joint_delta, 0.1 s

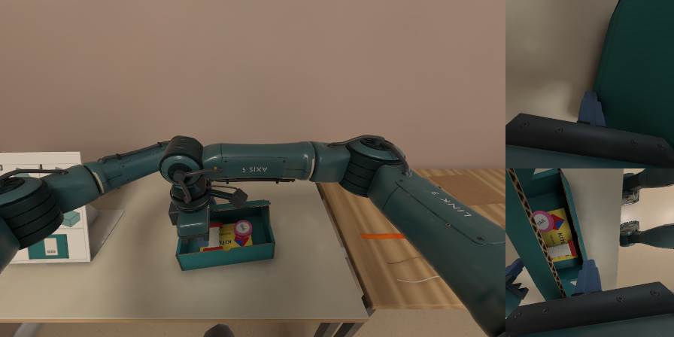R joints 86 6 -86 94 -94 94 -3, 392 56 150, 1 0 -100, -100 -2 -1, 0. L joints 82 15 -92 59 94 -73 -47, 581 49 74, 2 -22 -98, -100 -2 -1, 0. Torso joints 324. Base. Camera 115 -13 529, 81 -12 -58, -14 -99 0

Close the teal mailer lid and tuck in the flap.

R487505477521461476516500 L497497499496502498497500 B500500500
